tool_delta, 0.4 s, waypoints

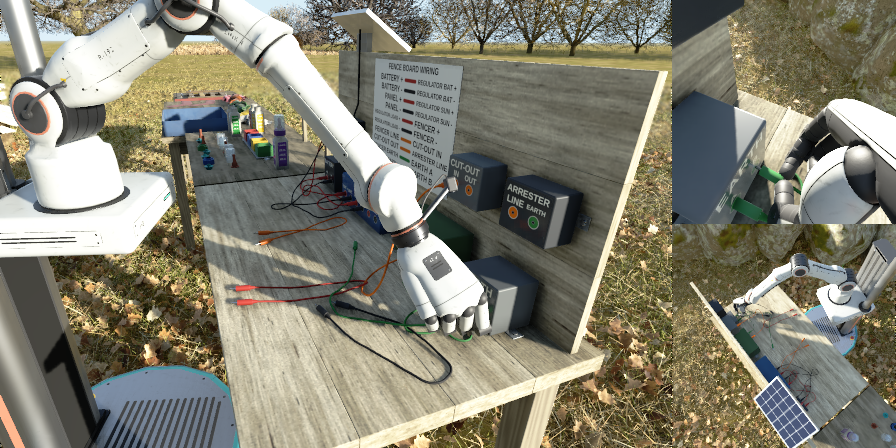R 233 470 605, 30 90 33, 41 19 -89, 0, tips 24 55 154, 26 79 156, 9 64 89, -14 60 80, -31 60 72. Base. Camera 495, 0 42 91, 100 0 0

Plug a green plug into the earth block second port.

R504500502500499500500t504524487i505477485m500500500r500500500l501499501 B500500500
